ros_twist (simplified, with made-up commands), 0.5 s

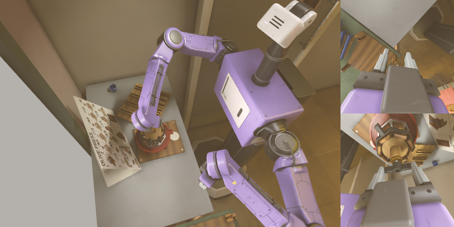R 482 -59 232, -15 -38 -91, 93 -38 0, 73. L 331 262 260, 0 0 -100, -87 -49 0, 47. Base. Camera 541 406 1085, -16 -49 -86, -96 28 2

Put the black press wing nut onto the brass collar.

right_twist: {linear: {x: 0.002, y: 0.000, z: 0.007}, angular: {x: 0.00, y: 0.00, z: -0.30}}
right_gripper: {position: 0.063}
left_twist: {linear: {x: 0.000, y: 0.000, z: 0.000}, angular: {x: 0.00, y: 0.00, z: 0.00}}
left_gripper: {position: 0.047}
cmd_vel: {linear: {x: 0.000, y: 0.000}, angular: {z: 0.000}}
